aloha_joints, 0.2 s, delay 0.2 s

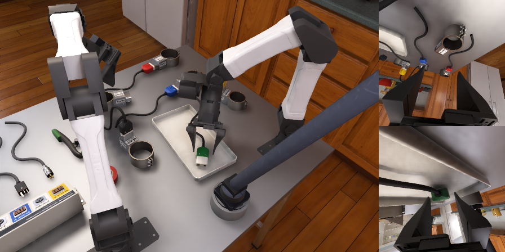R joints 50 3 127 47 47 -82, 168 -44 829, -49 47 -74, -72 -69 3, 55. L joints 16 43 48 73 55 -58, 508 100 924, 5 -62 -78, 98 17 -7, 75. Camera -234 371 1533, 52 -45 -73, -59 -80 7
[0.280, 0.744, 0.840, 1.280, 0.951, -1.006, 0.99, 0.867, 0.044, 2.224, 0.816, 0.828, -1.435, 0.74]

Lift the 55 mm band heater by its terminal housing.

[0.321, 0.704, 0.833, 1.240, 0.819, -0.545, 0.99, 0.723, -0.195, 2.250, 0.867, 0.844, -1.327, 0.82]
